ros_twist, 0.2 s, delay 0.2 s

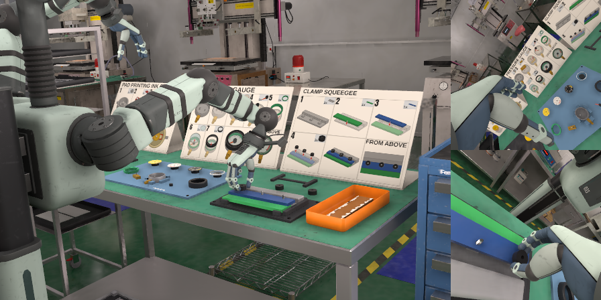R 483 -245 849, -1 -1 -100, -93 36 0, 23, tips 12 21 104, 19 55 105, 5 57 106, -9 36 47. L 442 123 1218, 0 0 -100, -100 0 0, 81, tips 13 10 103, 18 -89 104, 3 -89 105, -11 -90 102. Base. Camera -610 -1126 1298, 74 63 -24, 64 -77 -6

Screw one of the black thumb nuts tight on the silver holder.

right_twist: {linear: {x: 0.001, y: 0.007, z: -0.003}, angular: {x: 0.01, y: 0.01, z: 2.14}}
right_gripper: {position: 0.034}
right_thumb: {thumb_x: 0.000, thumb_y: 0.000, thumb_z: 0.000}
right_index: {index_x: 0.000, index_y: 0.005, index_z: -0.005}
right_middle: {middle_x: 0.000, middle_y: 0.003, middle_z: -0.005}
right_ring: {ring_x: 0.000, ring_y: 0.000, ring_z: 0.010}
left_twist: {linear: {x: 0.001, y: 0.002, z: 0.000}, angular: {x: 0.00, y: 0.00, z: 0.00}}
left_gripper: {position: 0.081}
left_thumb: {thumb_x: 0.000, thumb_y: 0.000, thumb_z: 0.000}
left_index: {index_x: 0.000, index_y: 0.000, index_z: 0.000}
left_middle: {middle_x: 0.000, middle_y: 0.000, middle_z: 0.000}
left_ring: {ring_x: 0.000, ring_y: 0.000, ring_z: 0.000}
cmd_vel: {linear: {x: 0.000, y: 0.000}, angular: {z: 0.00}}
